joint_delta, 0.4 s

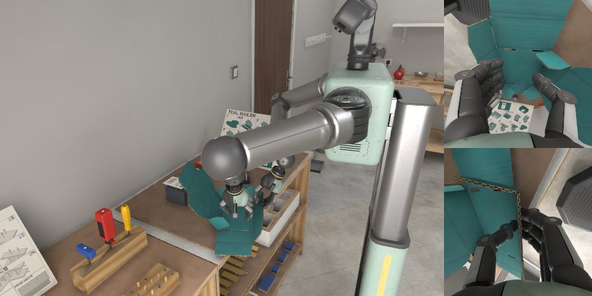R joints 65 29 -113 122 -59 -61 -22, 374 -75 873, 42 11 -90, -88 -21 -43, 0, tips 0 -7 144, 23 8 146, 0 7 146, -23 7 146. L joints 87 50 -118 122 -41 -11 -15, 410 118 944, 6 -40 -92, 98 21 -3, 50, tips 0 35 145, 23 -33 147, 0 -33 147, -23 -33 147. Torso joints 867. Base. Camera 86 1073 1654, 34 -85 -40, -93 -36 -3

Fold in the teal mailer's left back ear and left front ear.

R501502499499509503492500t500528482i500486494m500483491r500483491 L428639449588602394351501t500501500i500500500m500500500r500500500 B500500500
